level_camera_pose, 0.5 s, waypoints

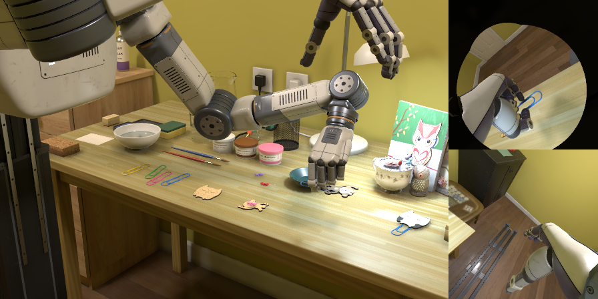R 167 142 717, 0 100 0, 86 0 -50, 96, tips 15 -12 123, 21 106 124, 4 106 125, -13 107 122, -28 104 102. L 204 477 1028, 2 100 0, 51 -1 86, 9, tips 18 -28 107, 18 -60 109, 6 -45 63, -10 -43 56, -22 -42 51. Base. Camera 573, 0 35 94, 100 0 0
R542536429500600500586500450096t500500500i500500500m500500500r500500500l500500500 L551619507502600500551499586009t500500500i500500500m500500500r500500500l500500500 B500500500

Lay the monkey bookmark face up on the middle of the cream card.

L524617548501600500496500600000t499497498i501507497
